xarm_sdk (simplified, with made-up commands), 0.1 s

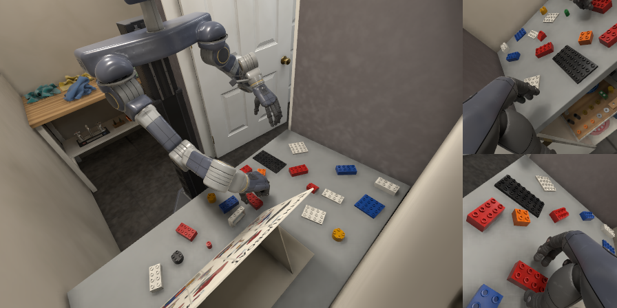R 551 -88 38, 0 0 -100, 8 100 0, 45, tips 15 17 124, 24 77 125, 6 77 125, -10 40 66, -22 39 60. L 341 221 98, 0 0 -100, -98 17 0, 96, tips 15 12 123, 21 -106 124, 4 -106 125, -13 -107 122, -28 -104 102. Base. Camera 876 -396 651, -59 44 -67, 69 72 -13
right.set_servo_cartesian([550.8, -87.9, 37.9, 180.0, -0.2, 175.3])
right.set_gripper_position(399)
right.move_thumb(15.1, 16.5, 124.1)
right.move_index(23.7, 76.8, 125.3)
right.move_middle(6.0, 76.5, 125.0)
right.move_ring(-9.9, 40.3, 66.1)
right.move_little(-21.7, 39.1, 59.7)
left.set_servo_cartesian([341.2, 220.8, 98.5, 179.8, -0.1, -100.0])
left.set_gripper_position(850)
left.move_thumb(15.1, 12.0, 123.1)
left.move_index(21.1, -105.7, 124.2)
left.move_middle(4.0, -106.2, 125.3)
left.move_ring(-12.5, -106.9, 121.5)
left.move_little(-28.1, -104.4, 102.2)
base.move(0.0, 0.0, 0.0)

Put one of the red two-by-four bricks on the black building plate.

right.set_servo_cartesian([551.4, -88.6, 25.3, 180.0, -0.1, 175.3])
right.move_thumb(15.2, 17.1, 124.3)
right.move_index(23.6, 76.8, 125.2)
right.move_middle(6.0, 75.8, 125.2)
right.move_ring(-9.9, 40.4, 66.4)
right.move_little(-21.3, 38.4, 59.7)
left.set_servo_cartesian([341.1, 220.8, 98.5, 179.9, 0.0, -100.0])
